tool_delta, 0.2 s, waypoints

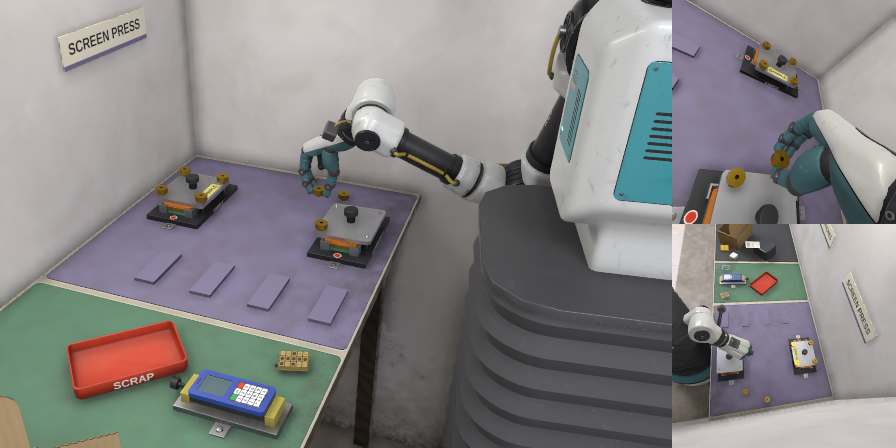R -10 582 1143, 0 100 0, -79 0 61, 17, tips 14 31 125, 24 64 126, 6 63 125, -10 43 56, -22 41 51. Base. Camera 687, 2 50 87, 100 -4 0

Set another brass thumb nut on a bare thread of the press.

R501499499500500500485t503516495i499492498m500494498r500499500l501499501 B475504458
